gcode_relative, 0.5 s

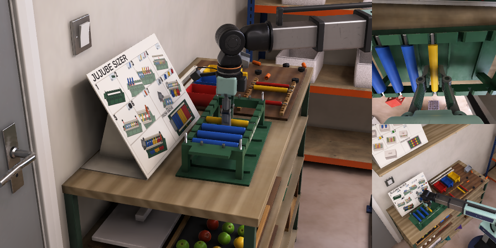R 336 -606 935, 0 -1 -100, -100 -4 0, 16. Base. Camera 1658 -281 1526, -87 -29 -41, -32 95 -1

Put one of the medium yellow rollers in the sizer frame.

G91 G1 X-0.1 Y0.0 Z-0.4 A0.0 B0.0 C0.0 S31.5
